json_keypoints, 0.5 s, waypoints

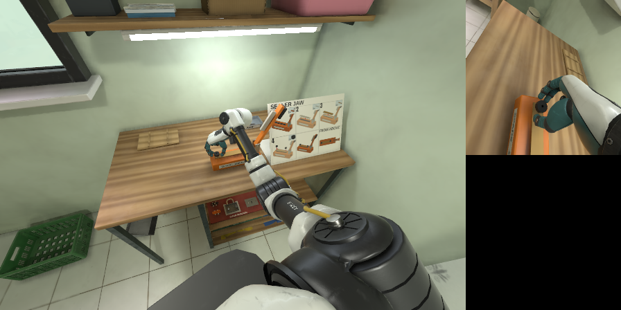R 559 -298 882, 0 -1 -100, 64 77 -1, 33, tips 15 23 124, 24 71 125, 6 71 126, -10 41 66, -21 39 59. Base. Head -34 45. Camera 76 -50 1449, 56 -39 -73, -56 -83 2
{"arm": {"points": [559.7, -296.4, 1001.8, 542.3, -318.4, 882.2, 576.0, -277.8, 881.5], "thumb": [15.0, 22.8, 124.4], "index": [24.0, 70.6, 125.3], "middle": [5.8, 70.6, 125.5], "ring": [-9.9, 40.7, 65.6], "little": [-20.9, 38.6, 59.1]}, "base": [0.0, 0.0, 0.000], "head": [-0.595, 0.787]}

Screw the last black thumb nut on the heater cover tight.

{"arm": {"points": [560.6, -298.0, 1003.3, 560.7, -323.7, 883.1, 560.3, -271.2, 883.4], "thumb": [15.3, 22.1, 124.4], "middle": [5.8, 70.5, 125.6], "ring": [-9.9, 39.8, 65.8], "little": [-20.9, 38.6, 60.0]}, "head": [-0.592, 0.788]}
